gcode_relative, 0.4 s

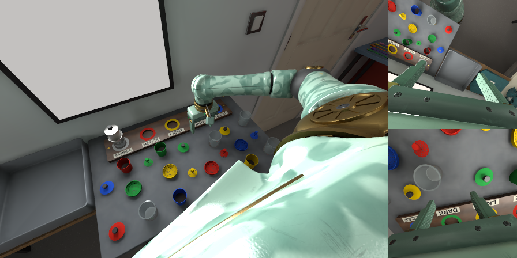R 393 -359 93, 1 0 -100, 26 97 0, 75. L 385 148 470, 0 0 -100, 0 100 0, 110. Base. Head -41 52. Camera 92 -50 631, 46 -41 -79, -66 -75 0

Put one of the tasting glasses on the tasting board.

T1 G91 G1 X-18.8 Y-8.6 Z-1.9
